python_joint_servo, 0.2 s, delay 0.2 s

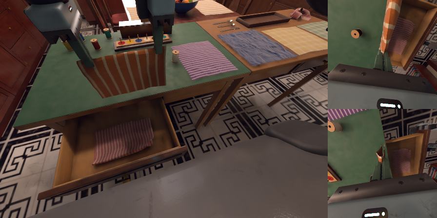R joints 153 23 -98 84 -65 95 -29, 549 -102 956, -1 1 -100, -100 0 1, 2. L joints 145 22 -85 85 106 -104 -25, 545 94 953, 0 1 -100, -100 0 0, 2. Torso joints 246. Base. Camera 229 -21 1132, 52 -16 -84, -30 -96 0
right.servo_j([2.677, 0.405, -1.702, 1.472, -1.142, 1.664, -0.508])
right.gripper.move(0.002)
left.servo_j([2.525, 0.390, -1.479, 1.482, 1.849, -1.809, -0.430])
left.gripper.move(0.002)
torso.move(0.246)
base.move(0.000, 0.000, 0.000)

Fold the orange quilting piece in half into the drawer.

right.servo_j([2.677, 0.407, -1.702, 1.473, -1.143, 1.664, -0.509])
left.servo_j([2.525, 0.388, -1.480, 1.482, 1.848, -1.809, -0.429])
left.gripper.move(0.001)
base.move(-0.021, 0.061, -0.002)
